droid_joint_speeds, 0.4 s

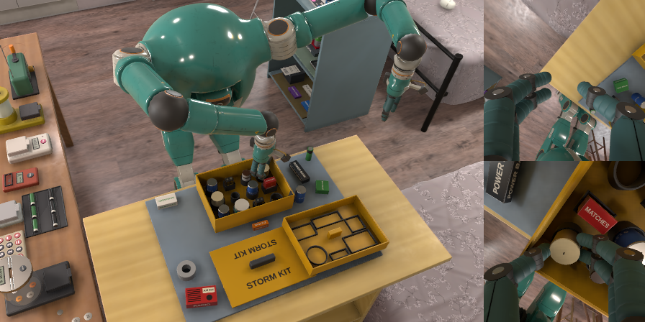R joints 140 30 -106 107 111 -53 145, 365 81 765, -12 10 -99, 63 -76 -15, 29, tips 0 -24 145, 12 22 146, -12 23 147. L joints 112 115 -71 109 -71 95 -28, 414 458 929, 0 0 -100, 64 -77 0, 32, tips 0 25 146, 12 -24 147, -12 -24 147. Torso joints 334. Base. Camera 1184 -361 1893, -59 26 -76, 37 93 3

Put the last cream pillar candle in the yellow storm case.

[0.12, -0.03, 0.02, 0.03, 0.00, -0.11, 0.01, 0.71, 0.000, -0.037, 0.008, 0.000, 0.035, 0.008, 0.000, 0.037, 0.010, 0.00, 0.01, 0.00, 0.01, 0.00, 0.00, 0.00, 0.75, 0.000, 0.000, 0.000, 0.000, 0.000, 0.000, 0.000, 0.000, 0.000, 0.000, 0.000, 0.000, 0.000]
